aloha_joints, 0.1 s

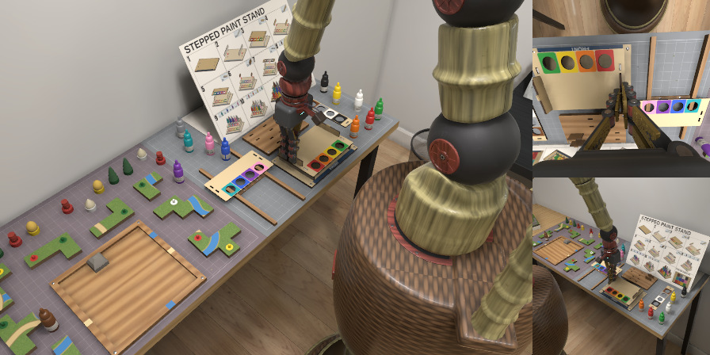R joints 47 19 47 96 0 18 -16, 349 -341 853, 0 0 -100, 51 86 0, 3. Torso joints 317. Base. Camera 229 581 1722, 14 -68 -72, -98 -20 0
[0.819, 0.335, 0.815, 1.677, -0.005, 0.311, -0.282, 0.02, 0.317, 0.000, 0.000, 0.000]

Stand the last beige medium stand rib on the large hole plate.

[0.819, 0.338, 0.816, 1.675, -0.005, 0.307, -0.283, 0.00, 0.317, 0.000, 0.000, 0.000]
